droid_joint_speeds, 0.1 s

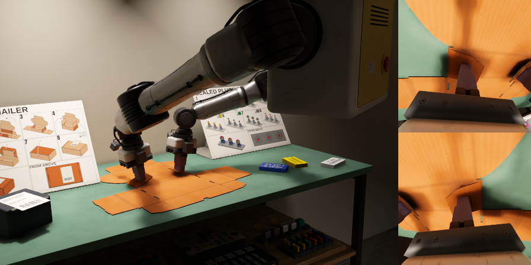R joints 62 31 -88 77 74 -65 63, 573 -165 29, 5 16 -99, -28 -95 -17, 0. L joints 65 0 -86 41 80 -70 23, 619 -13 30, -5 -17 -98, -28 -94 18, 0. Torso joints 401. Base. Camera -285 900 442, 57 -79 -21, -81 -58 -2

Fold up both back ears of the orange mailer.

[-0.08, -0.09, 0.00, -0.16, -0.03, 0.08, -0.07, 1.00, -0.06, -0.10, 0.02, -0.23, -0.01, 0.07, -0.13, 1.00, 0.000, 0.000, 0.000, 0.00]
